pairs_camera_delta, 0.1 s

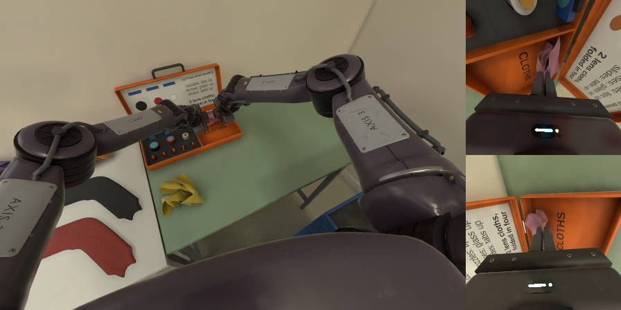R -61 -178 825, -26 6 96, 37 93 4, 4. L -123 -156 812, 23 -13 96, -36 -93 -4, 4. Base. Head -16 54. Camera 640, 0 -58 -82

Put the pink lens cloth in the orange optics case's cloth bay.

R: position x=+6 y=+16 z=+2 grip=-1 | L: position x=+5 y=+16 z=+3 rotation rx=+0.0 ry=-0.2 rz=+0.0 grip=-4 | base forward=+0 left=+0 turn_left=+0.0 | head pan=-0.1 tilt=+0.0
